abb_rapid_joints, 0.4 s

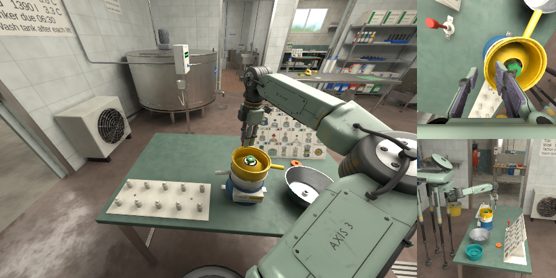R joints 61 116 -83 86 -64 99 97, 736 -125 239, -1 0 -100, -93 -36 1, 36. Torso joints 608. Base. Camera 243 6 587, 81 5 -58, 6 -100 0
MoveAbsJ [61.2,115.8,-83.1,86.3,-64.2,98.5,97.3], vmax, fine, tool0;
g_MoveTo 35.5;
Set_torso [607.6];
Set_base [0.0,0.0,0.0];

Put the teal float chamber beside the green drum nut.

MoveAbsJ [61.2,115.8,-83.1,86.2,-64.2,98.5,97.2], vmax, fine, tool0;
Set_base [16.4,-45.0,0.0];
